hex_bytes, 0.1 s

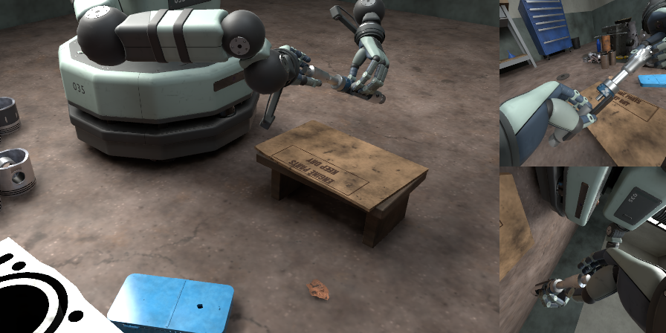R 114 334 871, 78 42 47, -45 -15 88, 40, tips 12 13 104, 18 65 105, 3 66 105, -10 66 102. L 225 385 945, -48 78 -39, -49 13 86, 12, tips 13 -25 104, 18 -47 105, 4 -52 104, -10 -51 102. Camera 624, 0 53 85, 100 0 0

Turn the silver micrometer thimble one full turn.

7FF8027518008008007F1800800800800800800800800800800800800800800800800800800FFF800800800800800800800800800800800800
